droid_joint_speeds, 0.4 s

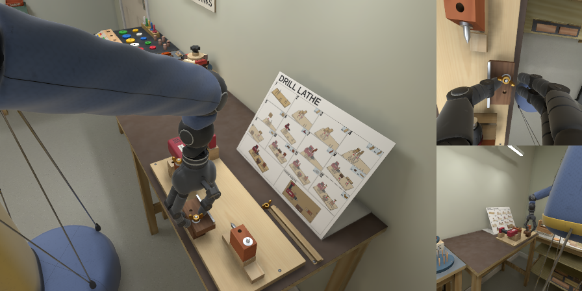R joints 90 84 -122 112 -65 -9 -63, 465 -624 102, -8 0 -100, -100 2 8, 31, tips 0 -27 177, 15 26 178, -15 27 178. Torso joints 938. Base. Camera 244 -1098 749, 41 66 -63, 85 -53 0

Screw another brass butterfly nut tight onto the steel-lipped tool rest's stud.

[-0.02, 0.05, 0.03, -0.03, 0.02, 0.01, 0.14, 0.78, 0.000, -0.002, 0.002, 0.000, 0.000, 0.000, 0.000, 0.000, 0.000, 0.000, 0.000, 0.000, 0.002]
